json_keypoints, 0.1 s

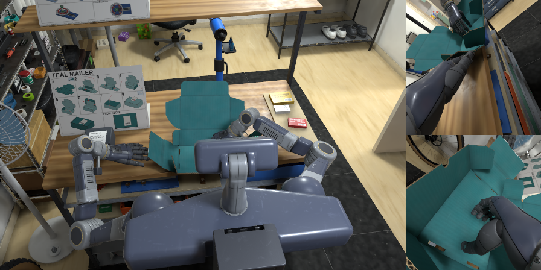R 504 -42 890, 1 0 -100, 4 100 0, 62, tips 14 8 125, 21 86 125, 4 85 125, -12 86 121, -27 88 109. L 459 340 929, 15 -8 -98, -24 96 -12, 28, tips 56 -104 74, 27 -142 99, 5 -152 103, -18 -145 97, -40 -123 85. Base. Camera -391 112 1926, 70 -6 -71, -11 -99 -2
{"right": {"points": [503.1, -42.6, 1010.0, 502.6, -83.2, 889.9, 506.2, -1.3, 890.2], "thumb": [14.5, 8.5, 124.6], "index": [21.4, 85.8, 124.8], "middle": [4.0, 85.0, 124.8], "ring": [-12.4, 85.7, 121.3], "little": [-27.4, 88.5, 109.5]}, "left": {"points": [440.3, 350.0, 1047.2, 453.0, 363.3, 926.2, 464.4, 316.7, 932.0], "thumb": [56.1, -103.7, 74.5], "index": [26.6, -141.8, 99.3], "middle": [4.8, -152.2, 103.5], "ring": [-17.7, -145.2, 97.2], "little": [-40.0, -123.1, 84.8]}, "base": [0.0, 0.0, 0.000]}

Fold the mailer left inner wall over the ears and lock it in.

{"right": {"points": [502.6, -42.7, 1008.7, 501.9, -83.9, 888.7, 505.4, -1.7, 888.7], "thumb": [14.6, 8.3, 124.6], "index": [21.4, 85.1, 124.9], "middle": [3.8, 85.7, 125.8], "ring": [-12.4, 86.0, 121.3], "little": [-27.4, 88.4, 109.5]}, "left": {"points": [463.6, 332.9, 1070.3, 468.1, 344.6, 948.5, 474.8, 296.1, 954.0], "thumb": [56.1, -104.0, 74.7], "index": [27.2, -144.1, 96.3], "middle": [3.8, -154.2, 100.5], "ring": [-17.7, -144.5, 97.8], "little": [-40.2, -123.0, 84.1]}, "base": [-0.1, 0.0, 0.000]}
